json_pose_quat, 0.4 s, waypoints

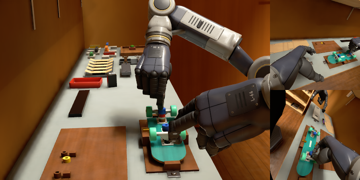R 500 -161 67, 1 0 -100, 10 99 0, 0, tips 14 40 122, 16 55 123, 7 45 63, -10 43 56, -22 41 51. L 407 152 120, 10 -70 -70, -99 -14 0, 91, tips 15 6 124, 24 -100 125, 6 -101 125, -10 -40 66, -21 -39 59. Base. Camera 459 705 331, 11 -96 -26, -99 -11 -3
{"right": {"position": [0.500, -0.161, 0.067], "rotation": [0.007, 0.051, 0.999, 0.000], "gripper": 0.000, "thumb": [0.014, 0.040, 0.122], "index": [0.016, 0.055, 0.123], "middle": [0.007, 0.045, 0.063], "ring": [-0.010, 0.043, 0.056], "little": [-0.022, 0.041, 0.051]}, "left": {"position": [0.407, 0.152, 0.120], "rotation": [0.254, 0.697, -0.605, 0.290], "gripper": 0.091, "thumb": [0.015, 0.006, 0.124], "index": [0.024, -0.100, 0.125], "middle": [0.006, -0.101, 0.125], "ring": [-0.010, -0.040, 0.066], "little": [-0.021, -0.039, 0.059]}, "base": [0.000, 0.000, 0.000]}

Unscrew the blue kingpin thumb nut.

{"right": {"position": [0.497, -0.162, 0.063], "rotation": [0.001, -0.144, 0.990, -0.001], "thumb": [0.016, 0.045, 0.120], "index": [0.017, 0.048, 0.121], "ring": [-0.010, 0.043, 0.057], "little": [-0.021, 0.041, 0.053]}, "left": {"thumb": [0.015, 0.007, 0.124], "middle": [0.006, -0.100, 0.125], "little": [-0.021, -0.039, 0.060]}}
